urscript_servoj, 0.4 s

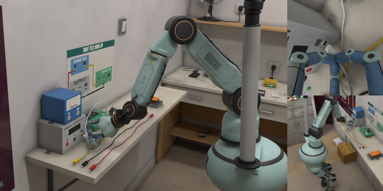R joints -32 34 119 -135 37 -21, 524 237 36, 76 3 -64, -64 -1 -77, 1, tips 0 -6 131, 9 4 132, -9 4 132. Torso joints 269. Base. Camera -105 1250 644, 35 -88 -33, -92 -39 7
servoj([-0.5616, 0.5956, 2.0832, -2.3546, 0.6429, -0.3742])
rq_move(253)
set_thumb([0.000, -0.006, 0.131])
set_index([0.009, 0.004, 0.132])
set_middle([-0.009, 0.004, 0.132])
set_torso([0.269])
set_base([0.000, 0.000, 0.0000])

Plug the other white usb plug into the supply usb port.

servoj([-0.5557, 0.5985, 2.0727, -2.3557, 0.6362, -0.3794])
rq_move(254)
set_thumb([0.000, -0.004, 0.129])
set_index([0.001, 0.001, 0.127])
set_middle([-0.001, 0.001, 0.127])
set_base([0.000, 0.000, 0.0001])
